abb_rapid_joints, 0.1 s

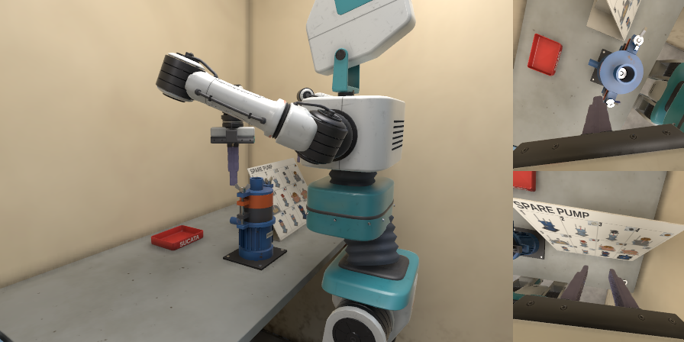R joints 142 79 -122 116 -73 103 -144, 352 -386 289, 0 0 -100, 0 -100 0, 50. L joints 115 27 -99 109 -67 85 18, 384 74 264, -1 0 -100, -88 -48 1, 0. Torso joints 395. Base. Camera -191 880 457, 51 -84 -16, -85 -52 1
T_ROB_R: MoveAbsJ [142.3,78.8,-122.3,115.9,-73.2,103.1,-143.7], vmax, fine, tool0;
T_ROB_R: g_MoveTo 49.9;
T_ROB_L: MoveAbsJ [115.4,27.3,-99.3,108.7,-67.4,85.5,17.6], vmax, fine, tool0;
T_ROB_L: g_MoveTo 0.0;
Set_torso [395.1];
Set_base [0.0,0.0,0.0];

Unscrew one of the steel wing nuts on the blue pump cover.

T_ROB_R: MoveAbsJ [142.3,78.9,-122.3,115.9,-73.3,103.1,-143.8], vmax, fine, tool0;
T_ROB_L: MoveAbsJ [116.5,32.1,-99.0,115.1,-67.4,85.8,19.2], vmax, fine, tool0;
T_ROB_L: g_MoveTo 0.4;
Set_base [-0.1,0.1,0.0];
